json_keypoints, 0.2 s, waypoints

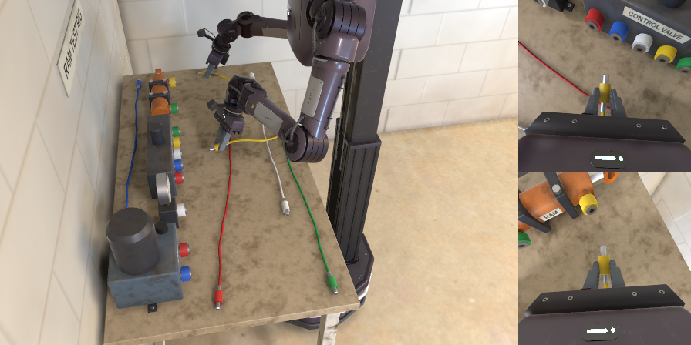R 369 -427 93, 40 -16 -90, -36 -93 0, 18. L 369 25 93, 39 15 -91, 35 -94 0, 18. Base. Camera 429 1240 1088, -11 -72 -68, -99 16 -1
{"right": {"points": [320.2, -407.5, 201.4, 375.6, -409.2, 93.3, 361.7, -444.7, 93.4]}, "left": {"points": [322.2, 6.8, 202.3, 376.0, 7.0, 93.3, 362.6, 42.7, 93.5]}, "base": [0.0, 0.0, 0.000]}

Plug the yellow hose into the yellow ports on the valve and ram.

{"right": {"points": [335.9, -430.6, 196.4, 387.1, -431.7, 87.4, 382.6, -451.2, 87.3]}, "left": {"points": [334.4, -35.7, 197.9, 385.5, -35.2, 88.8, 381.1, -15.2, 88.8]}, "base": [0.1, -0.2, 0.000]}
